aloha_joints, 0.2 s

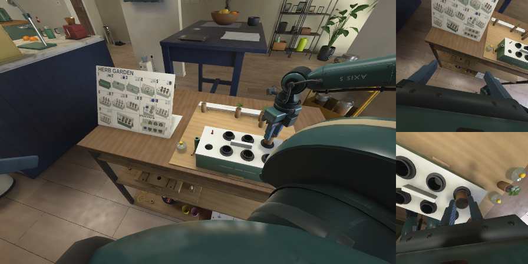R joints 37 116 -57 121 -80 66 20, 259 -492 149, -1 -1 -100, -19 -98 1, 29. L joints 119 68 -102 131 -87 52 -158, 429 149 319, 50 -51 -70, -71 -71 1, 110. Torso joints 380. Base. Head -35 44. Camera 97 -47 533, 59 -42 -69, -58 -82 0
[2.072, 1.190, -1.775, 2.282, -1.525, 0.899, -2.755, 1.00, 0.638, 2.027, -0.990, 2.112, -1.402, 1.145, 0.355, 0.26, 0.380, 0.000, 0.000, 0.000, -0.613, 0.760]

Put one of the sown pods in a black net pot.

[2.071, 1.190, -1.775, 2.282, -1.526, 0.899, -2.755, 1.00, 0.616, 2.003, -1.023, 2.109, -1.443, 1.099, 0.374, 0.22, 0.380, 0.000, 0.000, 0.000, -0.612, 0.760]
